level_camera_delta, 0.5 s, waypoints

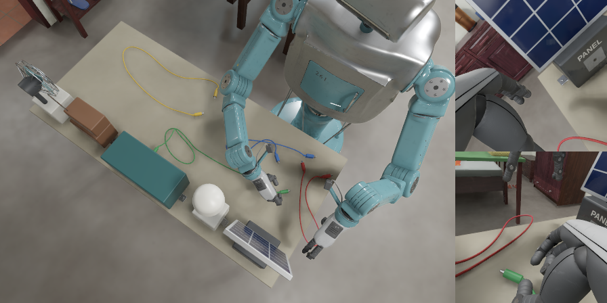R 193 1051 239, 56 82 13, 22 0 -98, 13, tips 17 27 107, 18 67 108, 6 43 74. L 285 970 78, 0 100 0, 57 0 82, 96, tips 15 12 123, 21 -106 124, 4 -106 125. Base. Camera 1841, 1 94 34, 100 -1 0

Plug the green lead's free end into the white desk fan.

R522532499500508500493t500505500i500495500m500500500 L500500500 B500500500
